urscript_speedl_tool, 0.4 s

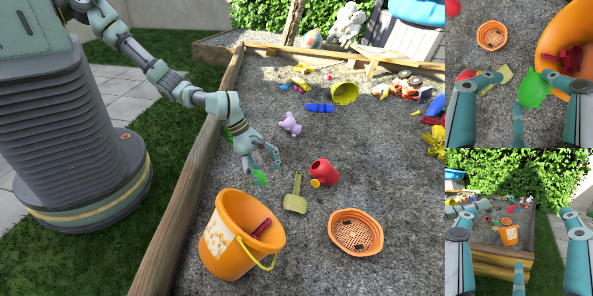R -487 170 342, 99 7 -8, -10 37 -93, 142, tips 0 -82 147, 71 41 147, -71 41 147. L 121 483 492, 49 82 -29, -52 1 -85, 75, tips 0 52 146, 33 -19 146, -39 -25 147. Camera 900, -1 62 79, 100 2 0

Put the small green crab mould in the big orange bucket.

speedl(in_tool([0.000, 0.001, 0.000, 0.00, 0.00, 0.00]), a=5) # right
rq_move(0) # right
set_thumb([0.000, 0.000, 0.000]) # right
set_index([0.000, 0.000, 0.000]) # right
set_middle([0.000, 0.000, 0.000]) # right
speedl(in_tool([0.011, 0.194, 0.071, -0.24, -0.03, 0.00]), a=5) # left
rq_move(148) # left
set_thumb([0.000, 0.000, 0.000]) # left
set_index([0.000, 0.000, 0.000]) # left
set_middle([0.000, 0.000, 0.000]) # left
